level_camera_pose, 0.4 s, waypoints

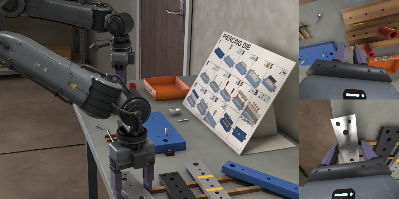R -33 578 927, 1 100 1, 88 -1 47, 70. L -89 500 1453, 1 100 -1, 10 1 100, 29. Base. Camera 605, 0 35 94, 100 -1 0
R492645482501600501588499547070 L478625613501600499510501600029 B500500500

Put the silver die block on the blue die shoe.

R492645482501600501588499547033 L463625633500600500537500593029
